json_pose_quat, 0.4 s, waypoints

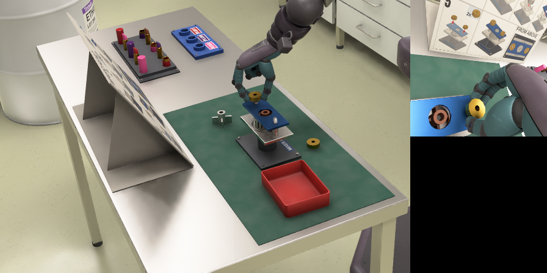R 553 -47 122, 0 0 -100, 80 -60 0, 22, tips 15 29 124, 24 66 125, 6 66 125, -10 41 58, -21 40 53. Base. Camera 1104 1179 903, -27 -79 -55, -92 38 -10
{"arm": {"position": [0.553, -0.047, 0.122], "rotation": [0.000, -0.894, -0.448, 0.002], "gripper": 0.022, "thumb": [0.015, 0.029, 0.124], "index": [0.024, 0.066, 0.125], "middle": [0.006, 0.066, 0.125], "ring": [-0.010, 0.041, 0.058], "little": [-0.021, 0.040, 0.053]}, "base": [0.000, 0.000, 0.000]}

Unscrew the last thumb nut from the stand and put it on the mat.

{"arm": {"position": [0.553, -0.048, 0.129], "rotation": [-0.001, -0.896, -0.444, -0.002], "gripper": 0.007, "thumb": [0.018, 0.048, 0.118], "index": [0.023, 0.057, 0.122], "middle": [0.006, 0.057, 0.121], "ring": [-0.011, 0.042, 0.056], "little": [-0.021, 0.041, 0.051]}}
